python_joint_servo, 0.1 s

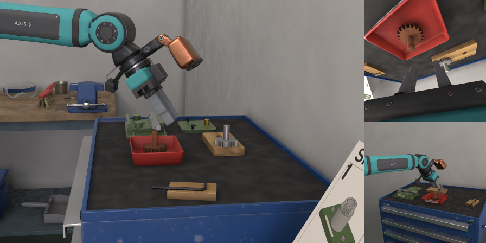R joints 25 1 93 0 50 0, 729 -316 1050, 52 -25 -82, 43 90 0, 36. Camera 493 -1310 1277, 25 94 -23, 97 -25 1
arm.servo_j([0.442, 0.022, 1.628, 0.000, 0.873, 0.004])
arm.gripper.move(0.036)

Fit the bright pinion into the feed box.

arm.servo_j([0.400, 0.118, 1.504, 0.001, 0.882, 0.001])
